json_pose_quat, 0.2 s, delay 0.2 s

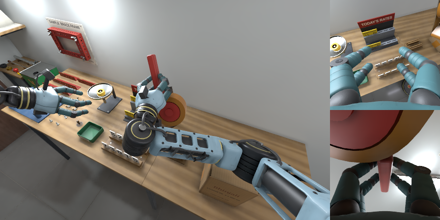R 529 26 447, 99 -16 -5, 13 94 -31, 15, tips 19 -15 130, 19 16 130, -19 15 130, -19 -16 131. L 503 296 380, 54 -55 -64, -71 -70 0, 49, tips 19 33 131, 19 -33 131, -19 -33 131, -19 33 131. Base. Head 0 48. Camera 135 0 750, 67 0 -75, 0 -100 0
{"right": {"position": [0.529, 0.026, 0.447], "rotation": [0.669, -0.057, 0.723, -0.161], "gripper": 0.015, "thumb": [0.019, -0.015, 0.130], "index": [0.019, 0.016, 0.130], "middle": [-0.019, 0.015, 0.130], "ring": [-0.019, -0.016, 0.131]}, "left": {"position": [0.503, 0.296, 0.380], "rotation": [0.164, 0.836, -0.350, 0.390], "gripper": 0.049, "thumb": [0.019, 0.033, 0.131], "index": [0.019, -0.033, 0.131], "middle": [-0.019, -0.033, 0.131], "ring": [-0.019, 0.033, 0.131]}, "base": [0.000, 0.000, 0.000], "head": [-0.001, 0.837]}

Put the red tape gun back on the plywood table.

{"right": {"position": [0.527, 0.027, 0.448], "rotation": [0.668, -0.059, 0.723, -0.163], "gripper": 0.000, "thumb": [0.018, 0.010, 0.117], "index": [0.019, -0.028, 0.092], "middle": [-0.019, -0.028, 0.093], "ring": [-0.019, 0.027, 0.100]}, "left": {"position": [0.501, 0.297, 0.381], "rotation": [0.164, 0.835, -0.350, 0.391], "gripper": 0.050}, "base": [0.009, -0.010, 0.036]}
